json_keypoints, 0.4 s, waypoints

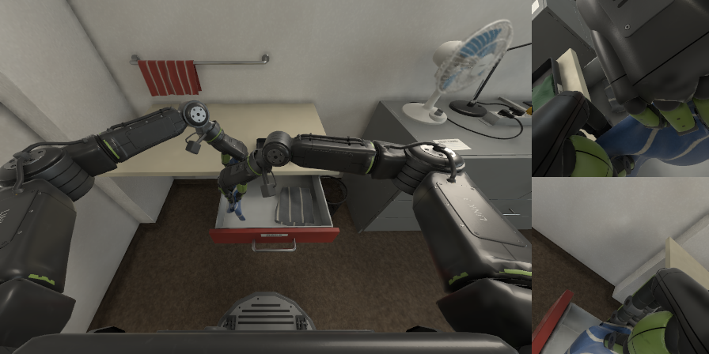R 406 98 864, 2 11 -99, 0 99 11, 0, tips 16 37 126, 22 51 126, 4 53 126, -12 48 122, -27 49 109. L 512 103 865, -1 10 -100, -1 100 10, 0, tips 14 -38 123, 17 -54 126, 5 -52 125, -12 -47 122, -28 -49 109. Base. Head 0 49. Camera 102 1 1309, 66 0 -75, 0 -100 0
{"right": {"points": [404.4, 85.0, 982.8, 406.4, 88.4, 862.5, 406.5, 108.5, 864.7], "thumb": [15.7, 36.7, 125.6], "index": [22.1, 51.5, 126.0], "middle": [4.2, 52.5, 126.3], "ring": [-12.3, 47.7, 122.1], "little": [-27.3, 48.6, 109.3]}, "left": {"points": [512.9, 91.0, 984.7, 511.5, 112.7, 866.2, 511.8, 92.8, 864.3], "thumb": [14.2, -38.1, 123.2], "index": [16.5, -53.8, 125.5], "middle": [4.8, -52.0, 124.6], "ring": [-12.5, -47.2, 121.8], "little": [-27.8, -49.0, 109.4]}, "base": [0.0, 0.0, 0.000], "head": [-0.002, 0.850]}

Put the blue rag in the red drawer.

{"right": {"points": [404.5, 85.8, 926.9, 406.6, 89.5, 806.5, 406.7, 109.4, 808.8], "thumb": [19.3, 72.7, 108.7], "index": [19.2, 32.0, 117.1], "middle": [4.8, 42.3, 121.2], "ring": [-12.2, 47.7, 121.9], "little": [-27.1, 48.5, 109.3]}, "left": {"points": [512.5, 91.0, 928.9, 511.2, 112.8, 810.4, 511.5, 92.9, 808.5], "thumb": [18.5, -66.3, 110.1], "index": [19.9, -35.0, 117.5], "middle": [5.0, -43.7, 120.4], "ring": [-12.5, -47.1, 121.8], "little": [-27.6, -49.9, 109.4]}}
